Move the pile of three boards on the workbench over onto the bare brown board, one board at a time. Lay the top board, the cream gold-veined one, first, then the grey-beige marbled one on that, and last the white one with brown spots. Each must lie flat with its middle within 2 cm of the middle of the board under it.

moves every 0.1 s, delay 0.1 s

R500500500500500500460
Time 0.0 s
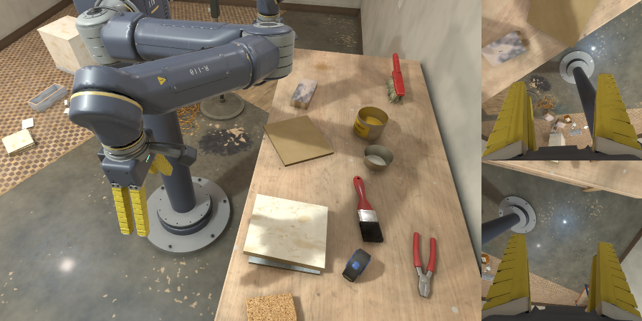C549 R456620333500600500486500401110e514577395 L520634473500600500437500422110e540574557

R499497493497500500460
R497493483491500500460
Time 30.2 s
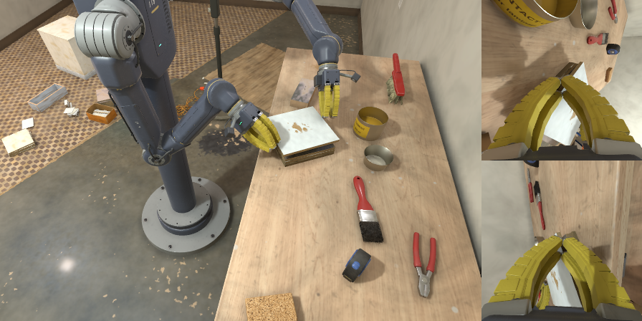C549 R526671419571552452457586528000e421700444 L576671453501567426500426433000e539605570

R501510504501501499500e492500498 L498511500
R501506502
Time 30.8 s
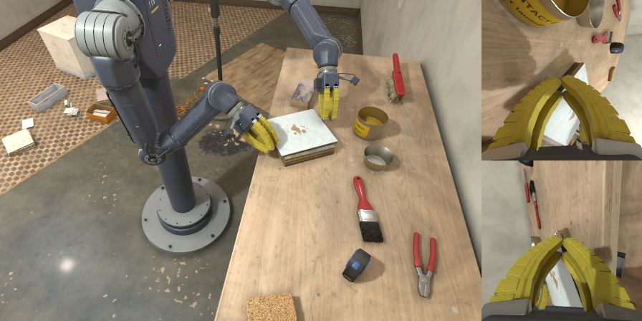C549 R525675421570551451457586529000e418700445 L577675454500567426499426433000e539608571

R493489497 L507491503
R496480495e512499505 L505478503
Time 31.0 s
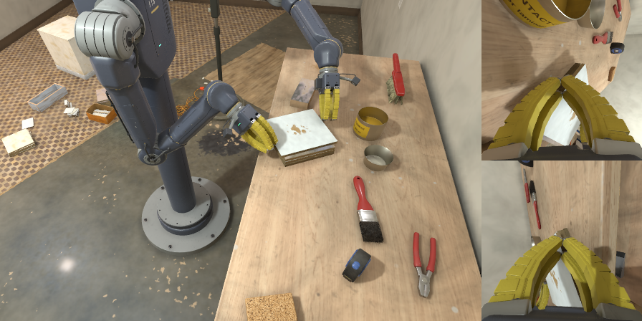C549 R524675421571551451458586529000e417700445 L578675454500567426499426433000e539609570

R500470488499500499500e524499502 L503467506501501500500
R504466477498500497500e530498494 L502462511502502500540
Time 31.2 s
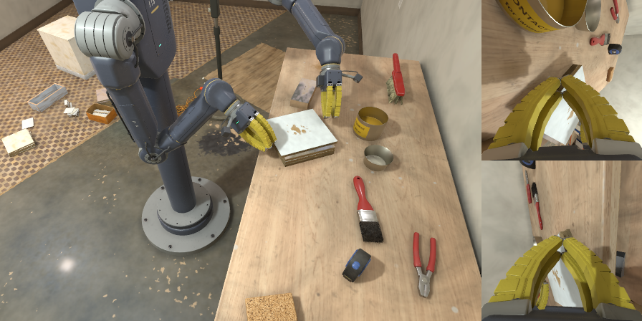C549 R523671420571551452458586529000e419700446 L579671455500567426499426433000e539606571

R509468468497500496500e530498483 L502461515504502500540
R511472462497500496540e526497471 L500465518505502500540
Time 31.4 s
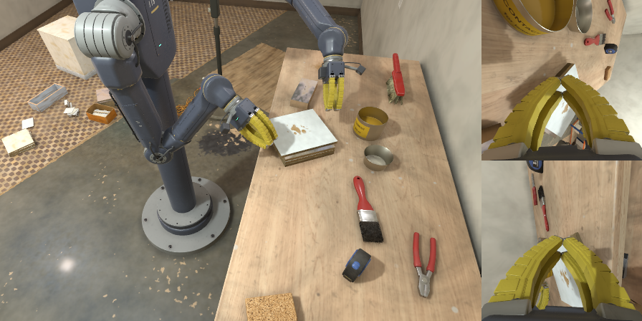C549 R524664416572550451459587528000e425700445 L579663457499568427498427432000e539600573

R513475458497500495540e522496465 L500467519505502500540
R513475459496500495540e519495463 L499467519505503501540
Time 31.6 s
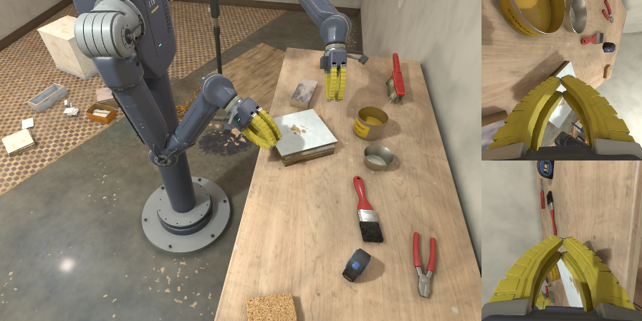C549 R526658408573547450461589526000e430699440 L579656461499570429498429430005e539593576

R512476460496500495540e517494463 L500467519505503501540
R511477462497500495540e514493464 L500470517504503500540
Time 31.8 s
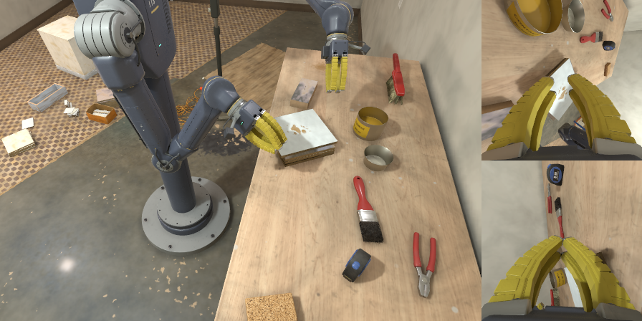C549 R529653400575543449465590524000e435698432 L579649465497573431496431427031e539587578

R509482469497500496540e510494470 L500476514504502500540
R507487478498501497540e506495478 L500483510503501500540
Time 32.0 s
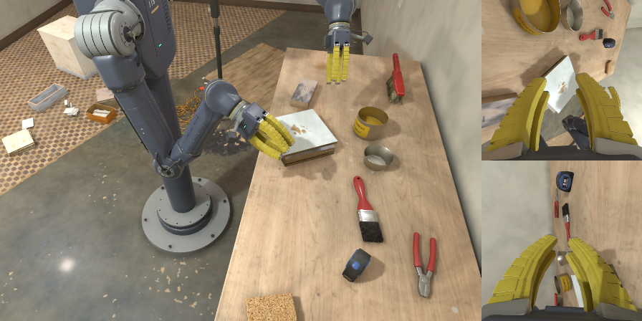C549 R531648392576539449468592522025e438697425 L579643468496575434495434425058e538582580

R504493488499501498540e503497488 L500491505502501500539
R501497496499500499540e500499496 L500497502
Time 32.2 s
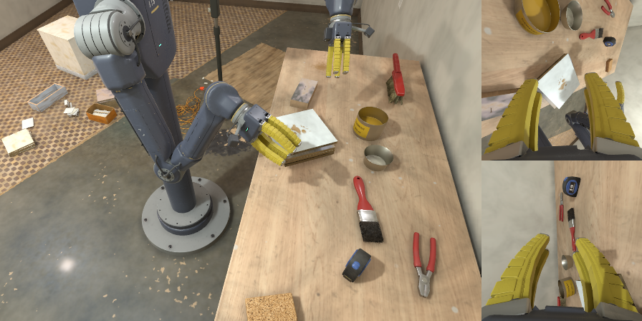C549 R532646388577537448469593520045e439695420 L579640470496576435495435424078e538579581

R500500500499500500540e499500500
R499500500500500500530
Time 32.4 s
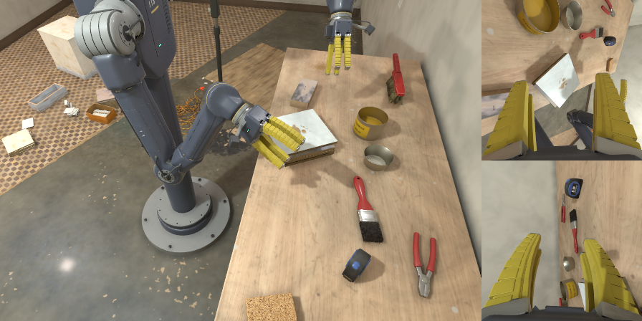C549 R533645386577536447470593520079e440695419 L579638471495577436494436423110e538578582

hold
R500500500
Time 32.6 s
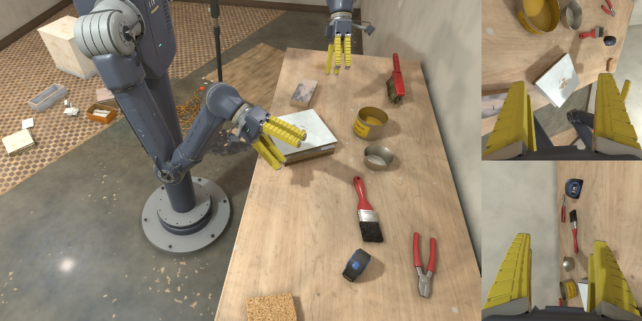C549 R533645386577536447470593520106e440695419 L579638471495577436494436423110e538578581

hold
hold
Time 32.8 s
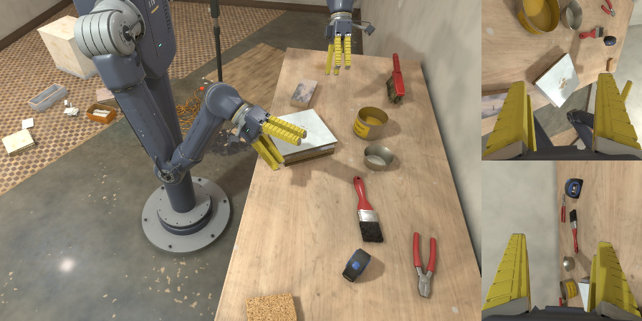C549 R533645386577536447470593520110e440695419 L579638471495577436494436423110e538578581

hold
hold
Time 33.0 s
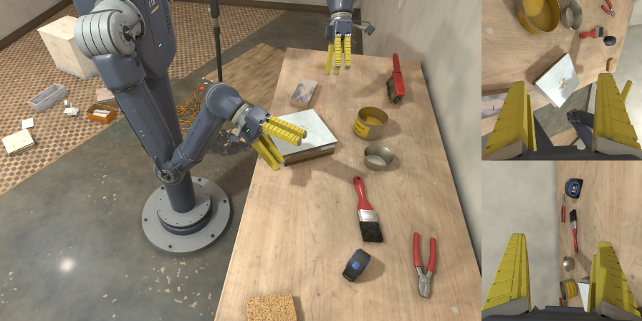C549 R533645386577536447470593520110e440695419 L579638471495577436494436423110e538578581

hold
hold
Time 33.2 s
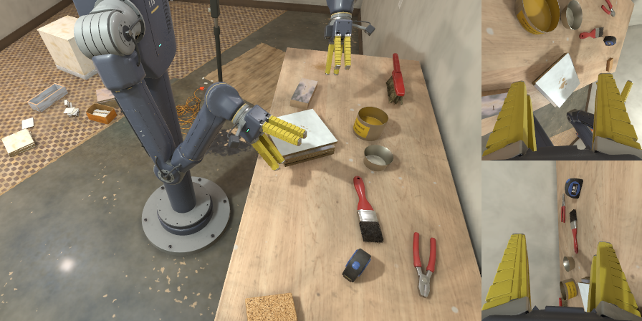C549 R533645386577536447470593520110e440695419 L579638471495577436494436423110e538578581

hold
hold
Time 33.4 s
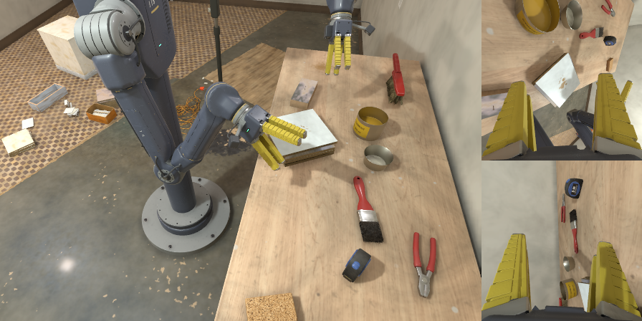C549 R533645386577536447470593520110e440695419 L579638471495577436494436423110e538578581

done
